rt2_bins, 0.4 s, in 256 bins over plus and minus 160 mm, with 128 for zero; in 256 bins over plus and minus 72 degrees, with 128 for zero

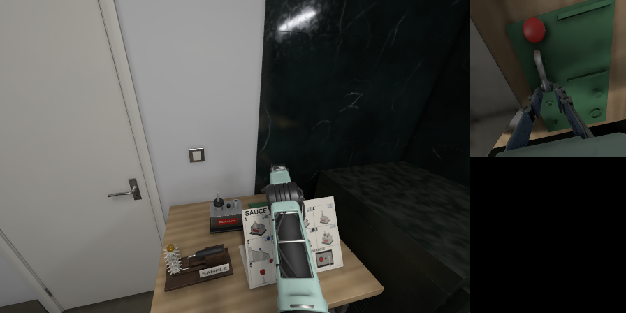R 671 -300 60, -1 -18 -98, 100 -3 -1, 29. Base. Camera 10 115 754, 88 -20 -43, -22 -98 0

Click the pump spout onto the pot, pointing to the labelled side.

0 128 128 125 128 128 128 201 128 128 128
